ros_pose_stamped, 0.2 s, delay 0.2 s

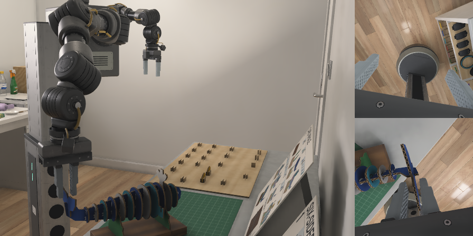R -300 -737 159, 0 0 -100, -100 5 0, 20. L 501 168 333, 0 0 -100, 0 -100 0, 110. Base. Camera -604 -1583 515, 58 79 -20, 81 -59 3
right_pose: {position: {x: -0.2999, y: -0.7373, z: 0.1593}, orientation: {x: 0.690, y: -0.723, z: 0.001, w: 0.001}}
right_gripper: {position: 0.0203}
left_pose: {position: {x: 0.5005, y: 0.1677, z: 0.3330}, orientation: {x: -1.000, y: 0.000, z: 0.000, w: 0.000}}
left_gripper: {position: 0.1100}
base: {forward: 0.0000, left: 0.0000, turn_left: 0.000}

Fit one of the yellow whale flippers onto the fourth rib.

right_pose: {position: {x: -0.2573, y: -0.7223, z: 0.1931}, orientation: {x: 0.668, y: -0.744, z: -0.001, w: 0.000}}
right_gripper: {position: 0.0243}
left_pose: {position: {x: 0.5006, y: 0.1683, z: 0.3326}, orientation: {x: -1.000, y: 0.000, z: 0.000, w: 0.000}}
base: {forward: 0.0000, left: -0.0001, turn_left: 0.000}
